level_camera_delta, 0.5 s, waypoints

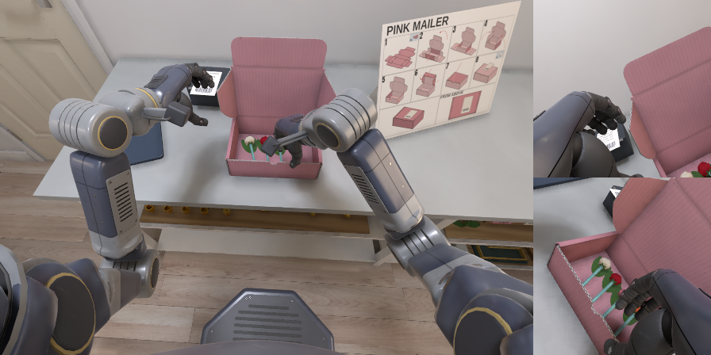R 49 456 350, 0 100 0, -41 0 91, 38, tips 15 20 124, 21 73 126, 4 73 126, -13 74 122, -27 76 109. L -129 349 406, 35 84 42, -9 48 -87, 66, tips 15 -6 124, 21 -87 125, 4 -87 125, -12 -88 122, -27 -86 110. Base. Camera 564, 0 85 53, 100 0 0

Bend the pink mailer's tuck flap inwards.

R550500511500432500499t500500500i500500500m500500500r500500500l500500500 L571443532529483521499t500500500i500500500m500500500r500500500l500497499
